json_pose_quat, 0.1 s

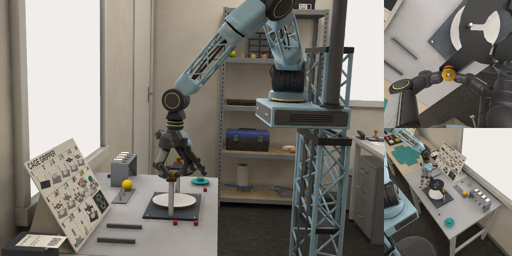R 533 334 155, 1 0 -100, -78 -62 -1, 19, tips 0 -22 157, 30 122 159, 0 20 159, -30 119 161. Base. Camera 517 1872 574, -3 -99 -15, -100 3 3
{"arm": {"position": [0.533, 0.334, 0.155], "rotation": [0.003, -0.901, 0.434, -0.007], "gripper": 0.019, "thumb": [0.000, -0.022, 0.157], "index": [0.030, 0.122, 0.159], "middle": [0.000, 0.020, 0.159], "ring": [-0.030, 0.119, 0.161]}, "base": [0.000, 0.000, 0.000]}

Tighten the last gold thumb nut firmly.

{"arm": {"position": [0.540, 0.330, 0.155], "rotation": [0.002, -0.873, 0.488, -0.007], "gripper": 0.004, "thumb": [0.000, -0.009, 0.149], "index": [0.030, 0.126, 0.155], "middle": [0.000, -0.004, 0.145], "ring": [-0.030, 0.119, 0.162]}}
